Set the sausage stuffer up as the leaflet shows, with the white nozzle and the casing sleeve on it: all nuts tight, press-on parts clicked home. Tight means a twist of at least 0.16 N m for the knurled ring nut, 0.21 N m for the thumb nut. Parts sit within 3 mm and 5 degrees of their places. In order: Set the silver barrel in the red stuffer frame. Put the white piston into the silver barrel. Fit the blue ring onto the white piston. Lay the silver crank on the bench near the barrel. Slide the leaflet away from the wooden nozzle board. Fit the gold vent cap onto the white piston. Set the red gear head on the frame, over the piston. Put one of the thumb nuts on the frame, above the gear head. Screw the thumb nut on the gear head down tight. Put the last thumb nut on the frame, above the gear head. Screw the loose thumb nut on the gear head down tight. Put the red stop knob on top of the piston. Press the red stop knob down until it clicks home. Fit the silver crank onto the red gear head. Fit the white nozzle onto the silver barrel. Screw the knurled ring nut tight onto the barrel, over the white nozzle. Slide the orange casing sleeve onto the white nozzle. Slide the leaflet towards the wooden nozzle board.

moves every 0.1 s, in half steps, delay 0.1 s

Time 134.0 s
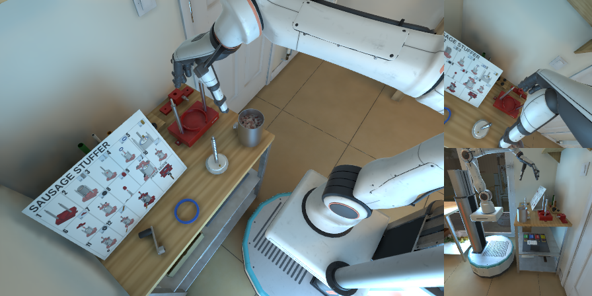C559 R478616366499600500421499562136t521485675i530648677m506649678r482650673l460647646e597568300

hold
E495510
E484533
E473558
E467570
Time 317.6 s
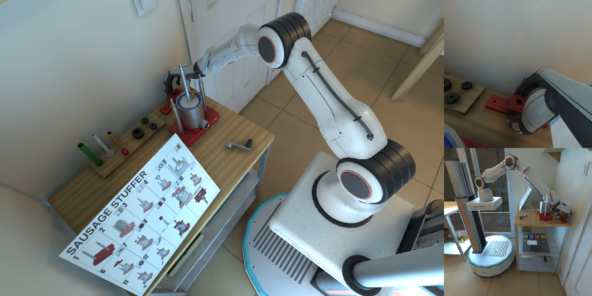C559 R433702446466591477425489566049t522531676i533601678m509601678r486557594l470556585e531587377

Rt501517497i499490498m500490497r500500498l500500498
Rt503537489i498479495m499479493r500500496l500500496
Rt505551480i497472492m499473490r500500496
Rr500500496l501501496
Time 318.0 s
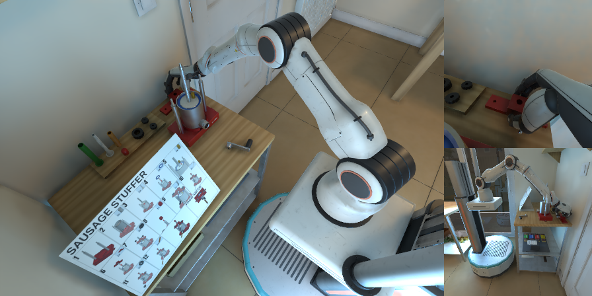C559 R433703446466591477425489566044t522534676i533599678m509600678r486557591l470556582e531587377

Rt505551480i497472492m499473490r500500496l501501496
Rr500500496
Rr500501496l500501497
Rt505551479r500501496l500501497
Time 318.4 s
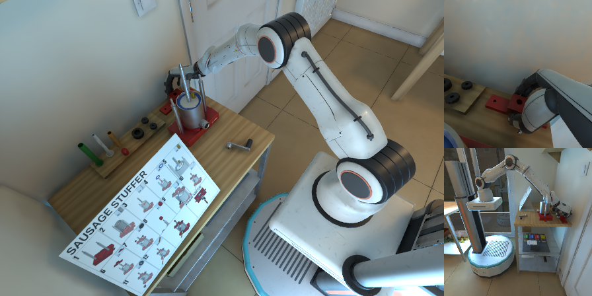C559 R433703446466591477425489566043t522535676i533599678m509599678r486557587l470557578e531587377

hold
R502496499r499501496l500501497
R502490499
R502480499
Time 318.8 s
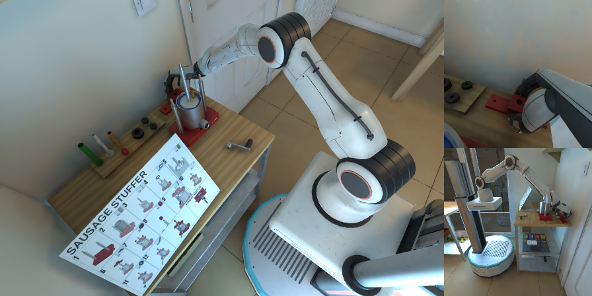C559 R433703446466591477425489566043t522535676i533599678m509599678r486558581l470559574e531587377

R502468499r500502499l500501499
R502460499
R503454498
R505456497r499502499
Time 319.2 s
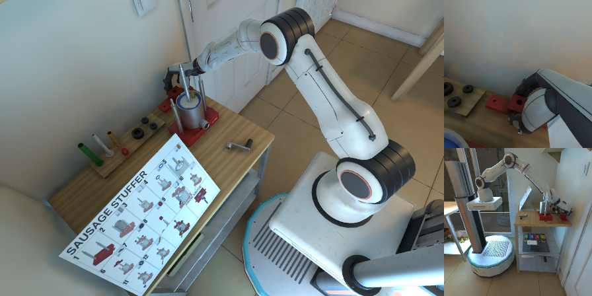C559 R433697446466591477425489566043t522535676i533599678m509599678r486560580l469560572e532584376

R504470499
R503488498
hold
R502494499
R502490499
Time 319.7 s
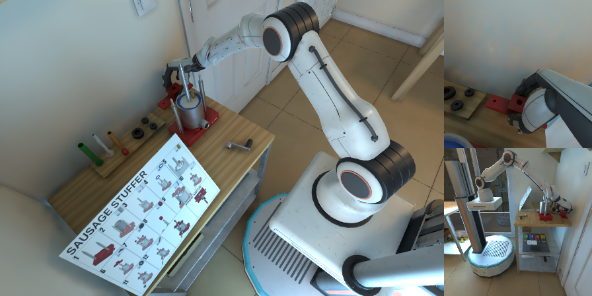C559 R434693446466591477425489566043t522535676i533599678m509599678r485561579l469560572e533580374

R502472499
R501448494
R502420492499498503500
R504402488
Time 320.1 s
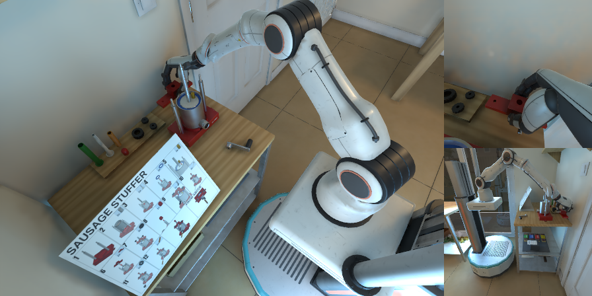C559 R433688445465591477425488566043t522535676i533599678m509599678r485561579l469560572e534577373

R505394487499498503500
R506396481
R510398476500496500500
R513398474
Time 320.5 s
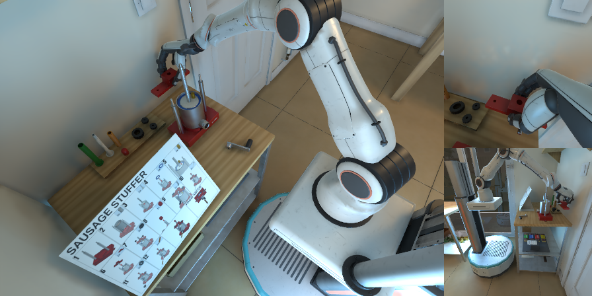C559 R434667442464590476425487565043t522535676i533599678m509599678r485561579l469560572e538566366

R517398471498496501500
R519402468
R524402464
R527404462499496498500
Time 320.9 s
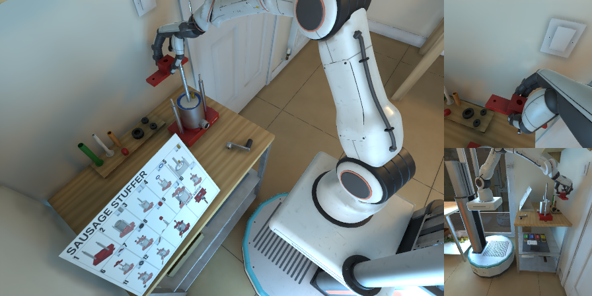C559 R437646436463590475424486564043t522535676i533599678m509599678r485561579l469560572e545555358

R529406458
R533410456
R535414452
R541418447
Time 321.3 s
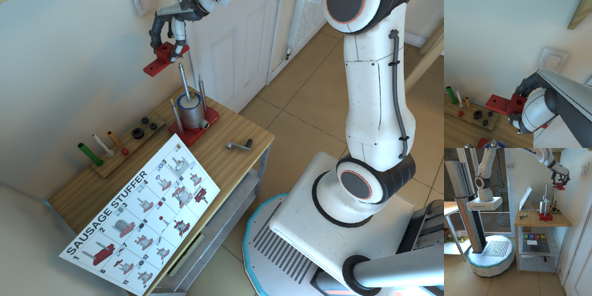C559 R443627427464590475423487563043t522535676i533599678m509599678r485561579l469560572e553545346

R548428440499500496500
R552444438
R546472444499500496500
R538496457
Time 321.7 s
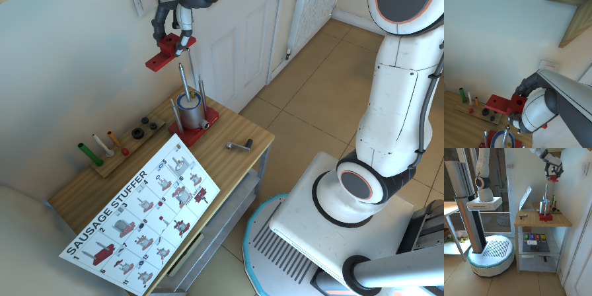C559 R453613415465590476424487563043t522535676i533599678m509599678r485561579l469560572e563537332

R522504475
hold
hold
hold
